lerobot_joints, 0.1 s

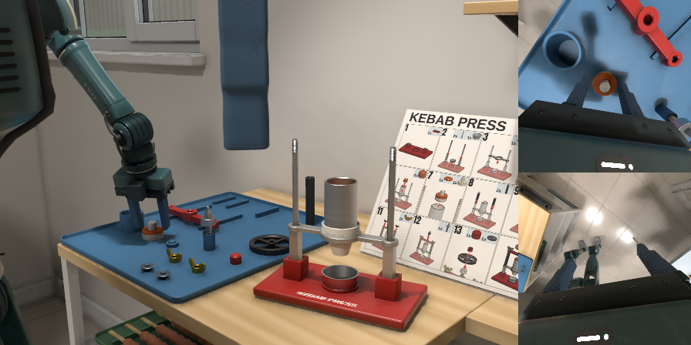R joints -19 122 33 112 -58 88 -144, 378 -325 383, 0 0 -100, 0 -100 0, 110. L joints 53 107 -108 124 -136 45 113, 179 512 39, 7 24 -97, 95 -31 0, 52. Torso joints 478. Base. Camera 376 -652 425, 3 97 -24, 100 -3 -2
{"right_j1.pos": -19.1, "right_j2.pos": 122.3, "right_j3.pos": 32.6, "right_j4.pos": 111.6, "right_j5.pos": -58.2, "right_j6.pos": 87.6, "right_j7.pos": -144.5, "right_grip.pos": 100, "left_j1.pos": 52.8, "left_j2.pos": 107.4, "left_j3.pos": -107.5, "left_j4.pos": 123.7, "left_j5.pos": -136.5, "left_j6.pos": 44.9, "left_j7.pos": 113.3, "left_grip.pos": 47, "t1.pos": 478.4, "forward.pos": 0.0, "left.pos": 0.0, "turn_left.pos": 0.0}

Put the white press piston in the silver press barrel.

{"right_j1.pos": -19.1, "right_j2.pos": 122.3, "right_j3.pos": 32.6, "right_j4.pos": 111.6, "right_j5.pos": -58.2, "right_j6.pos": 87.6, "right_j7.pos": -144.5, "right_grip.pos": 100, "left_j1.pos": 52.8, "left_j2.pos": 107.5, "left_j3.pos": -107.5, "left_j4.pos": 123.7, "left_j5.pos": -136.5, "left_j6.pos": 44.8, "left_j7.pos": 113.3, "left_grip.pos": 11, "t1.pos": 478.4, "forward.pos": 0.0, "left.pos": 0.0, "turn_left.pos": 0.0}
